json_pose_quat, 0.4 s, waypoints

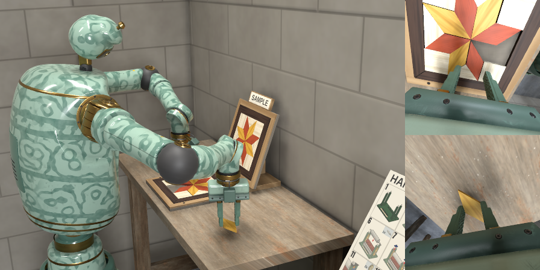R 390 -350 843, 0 0 -100, 94 -35 0, 34. L 403 59 843, 0 -1 -100, -100 0 0, 48. Base. Camera -174 -1552 1512, 36 88 -30, 92 -39 -3
{"right": {"position": [0.390, -0.350, 0.843], "rotation": [0.001, -0.821, -0.571, -0.002], "gripper": 0.034}, "left": {"position": [0.403, 0.059, 0.843], "rotation": [0.004, 0.707, -0.707, 0.002], "gripper": 0.048}, "base": [0.000, 0.000, 0.000]}

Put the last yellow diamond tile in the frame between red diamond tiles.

{"right": {"position": [0.384, -0.189, 0.857], "rotation": [-0.002, -0.669, -0.743, 0.000], "gripper": 0.000}, "left": {"position": [0.414, 0.151, 0.850], "rotation": [0.001, 0.697, -0.717, 0.004]}}
